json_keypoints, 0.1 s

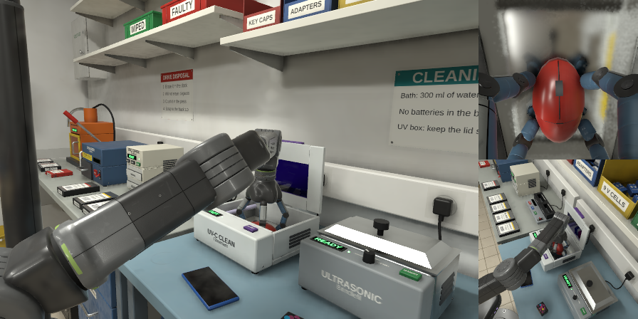R 334 571 43, -2 8 -100, 100 0 -2, 75, tips 0 -46 146, 44 0 146, 1 46 146, -45 -1 146. Camera 317 -290 385, -6 98 -17, 100 7 2
{"arm": {"points": [336.8, 561.6, 162.5, 286.3, 571.3, 44.1, 381.5, 571.0, 41.7], "thumb": [0.0, -45.6, 146.4], "index": [44.2, 0.2, 145.9], "middle": [1.5, 45.7, 146.4], "ring": [-44.8, -1.0, 146.3]}}

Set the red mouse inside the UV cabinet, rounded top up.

{"arm": {"points": [333.2, 558.8, 199.3, 276.6, 569.4, 80.8, 385.0, 568.6, 78.6], "thumb": [0.0, -52.5, 146.4], "index": [52.2, -0.2, 145.9], "middle": [0.8, 52.1, 146.4], "ring": [-52.7, -0.4, 146.3]}}
